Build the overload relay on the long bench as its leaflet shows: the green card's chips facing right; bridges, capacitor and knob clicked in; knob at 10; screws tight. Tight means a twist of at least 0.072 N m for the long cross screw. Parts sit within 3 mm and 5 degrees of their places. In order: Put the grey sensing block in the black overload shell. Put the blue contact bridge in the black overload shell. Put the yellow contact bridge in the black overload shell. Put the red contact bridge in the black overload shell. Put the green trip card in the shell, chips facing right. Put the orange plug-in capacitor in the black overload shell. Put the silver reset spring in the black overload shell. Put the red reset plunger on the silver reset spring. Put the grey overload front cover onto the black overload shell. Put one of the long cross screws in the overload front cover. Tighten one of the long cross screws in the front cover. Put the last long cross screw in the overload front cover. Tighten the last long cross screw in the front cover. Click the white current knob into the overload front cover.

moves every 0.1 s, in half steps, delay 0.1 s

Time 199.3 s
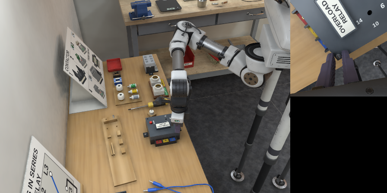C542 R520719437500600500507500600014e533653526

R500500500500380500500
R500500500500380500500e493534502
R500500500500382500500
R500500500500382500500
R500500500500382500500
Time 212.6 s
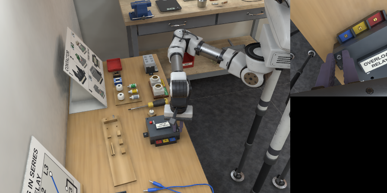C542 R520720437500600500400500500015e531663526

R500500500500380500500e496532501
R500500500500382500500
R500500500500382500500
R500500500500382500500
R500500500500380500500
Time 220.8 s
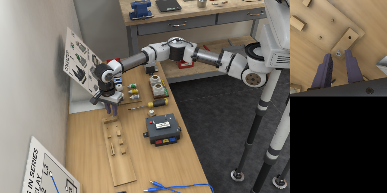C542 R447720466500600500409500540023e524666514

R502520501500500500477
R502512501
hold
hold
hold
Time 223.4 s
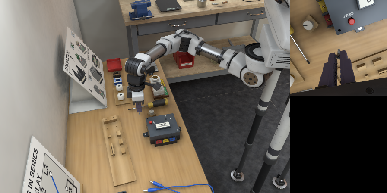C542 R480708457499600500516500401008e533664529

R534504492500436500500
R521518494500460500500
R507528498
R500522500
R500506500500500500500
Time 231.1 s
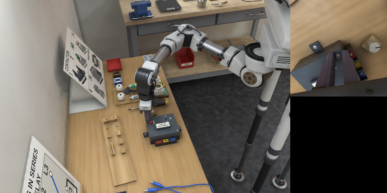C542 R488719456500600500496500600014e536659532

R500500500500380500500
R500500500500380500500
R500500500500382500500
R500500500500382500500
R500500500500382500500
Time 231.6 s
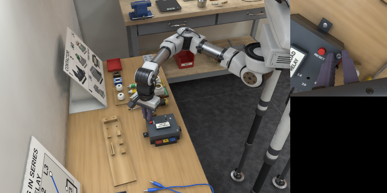C542 R488719456500600500409500542014e535664533

R500500500500382500500
R500500500500380500500
R500500500500380500500
R500500500500382500500
R500500500500382500500
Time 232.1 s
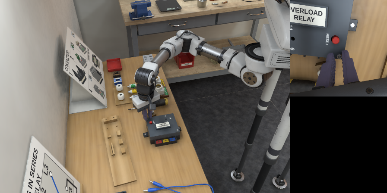C542 R488719456500600500421500439014e535667533

R500500500500382500500e498516499
R500500500500382500500
R500502500500380500500
R500500500500380500500
R500500500500382500500
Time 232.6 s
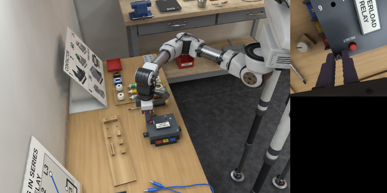C542 R488719456500600500519500402014e535670533

R500500500500390500486
R500500500500430500500
R500500500500474500500
hold
R500500500
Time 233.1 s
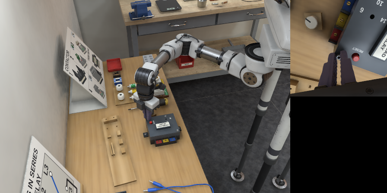C542 R488719456500600500573500432008e535671532

R500500500500500500500
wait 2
R500500500500548500500
R500500500500598500500e500500500
R500500500500618500500
R500500500500618500500
R500500500500618500500
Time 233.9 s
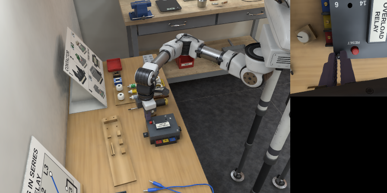C542 R488719456500600500526500403008e535671532

R500500500500618500500
R499500502500620500500
R499500502500620500500
R499500502500618500500e499494497
R499500502500618500500
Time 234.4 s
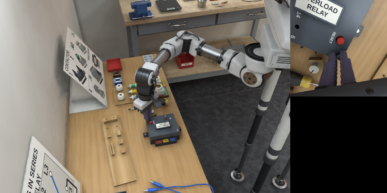C542 R488719455500600500426500433008e535668533

R501500503500620500500
R501500503501620498500
R501500503501618498500
R501500503501618498500
R503500503503618499500
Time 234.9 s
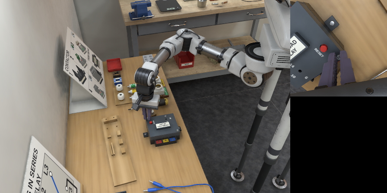C542 R487719455500600499403500524008e535665533

R503500503503620499500e501490498
R504500501501620498500
R504500501501618498500
R504500501501618498500
R504500501501618498500
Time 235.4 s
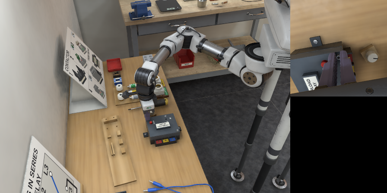C542 R487719456499600499477500597008e536661532

R504500501501618498500
R504502499501618498500
R504502499501620498500
R504502499501620498500e502482494
R504502499501618498500
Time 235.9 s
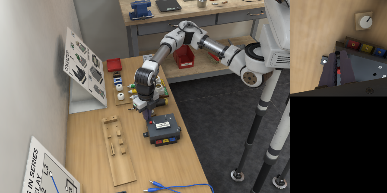C542 R487719456499600500583501556008e537655532

R503502499501610498510
R503502499501570498506
hold
hold
hold
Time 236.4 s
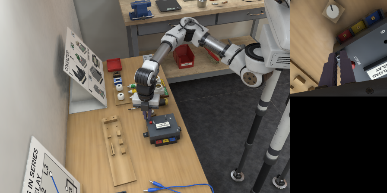C542 R487719456499600500599501484008e538650531

R501500498500500500500
R500498500500492500500
R500498500500452500500
R500500500500408500500
R500502500498386499500
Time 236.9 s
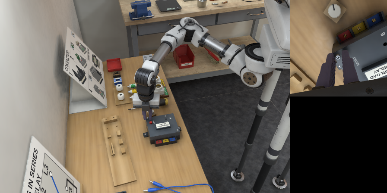C542 R488719456500600501600500499014e537651531

R500500500500382500500
R500500500500380500500e494530504
R500500500500380500500
R500500500500382500500
R500500500500382500500
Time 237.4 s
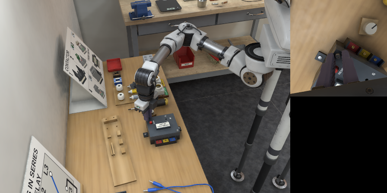C542 R488719456500600500548500588014e536658532

R500500500500380500500
R497500501500380500500
R500500500500382500500
R500500500498382499500
R500500500500382500500
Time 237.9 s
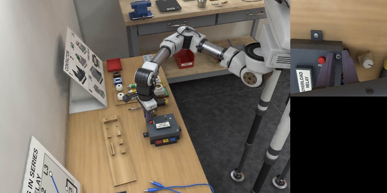C542 R488719456500600501445500583014e535662532

R500500500500382500500
R500500500500380500500
R500500500500380500500
R500500500500382500500
R500500500500382500500e499518502
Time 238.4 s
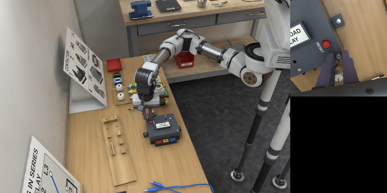C542 R488719456500600500401500489014e535666532

R500500500500382500500
R500500500500382500500
R500500500500380500500
R500500500500380500500
R500500500500382500500
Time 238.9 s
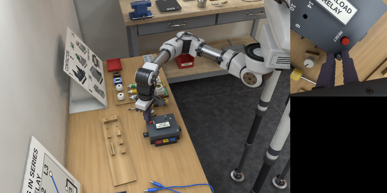C542 R488719456500600500464500407014e535669533

R500500500500382500500
R500500500500380500500
R500500500500388500486
R500500500502430501500
R500500500502474501500
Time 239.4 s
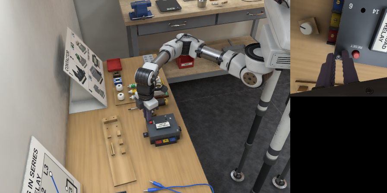C542 R488719456500600500558500418014e535671533

R500500500500496500500
hold
hold
R500500500500550500500
R500500500500598500500e501500503
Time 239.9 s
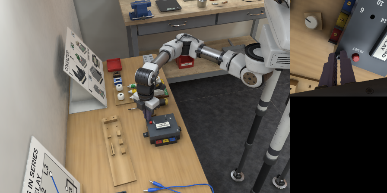C542 R488719456500600500574500432008e535671532

R500500500500618500500
R500500500500618500500
R500500500500618500500
R500500500500618500500
R499500502500620500500
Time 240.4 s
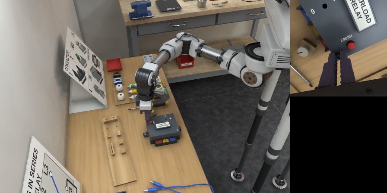C542 R488719456500600500483500402008e535670532

R499500502500620500500e503496503
R499500502500618500500
R499500502500618500500
R501500503500620500500
R501500503500620500500
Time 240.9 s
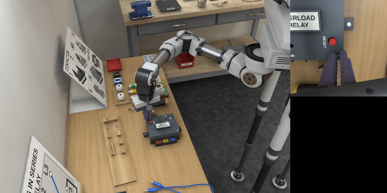C542 R487719455500600500405500470008e535667532

R501500503501618498500e502488501
R501500503501618498500
R503500503503618499500
R503500503503620499500e502488501
R504500501501620498500
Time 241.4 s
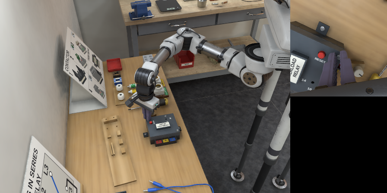C542 R487719455500600500430500571008e536663532

R504500501501618498500
R504500501501618498500
R504502501501618498500
R504502501501618498500
R504502499501618498500e501484496
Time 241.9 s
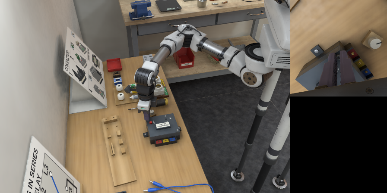C542 R487719456499600500521500598008e536659532

R504502499501620498500
R504502499501620498500
R504502499501618498500
R503502499501610498510e503480497
R503502499501570498506
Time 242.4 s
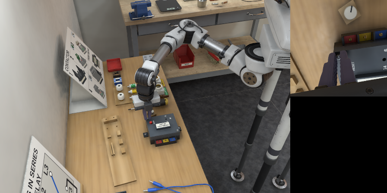C542 R487719456499600500599501515008e537653531

hold
hold
R501500498500492500500
R500500500500452500500
R500500500498408499500
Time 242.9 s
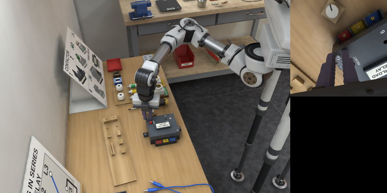C542 R488719456500600501599500486014e537652531

R500500500498386499500
R500498500500382500500
R500498500500380500500
R500500500500380500500
R500502500499382502500
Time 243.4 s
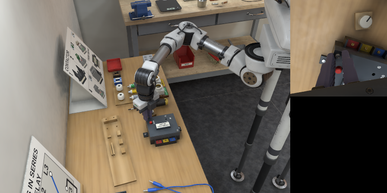C542 R488719456500600500567500575014e536657532

R500500500499382502500e497526503
R500500500500380500500
R498500499500380500500
R500500500500382500500
R500500500500382500500
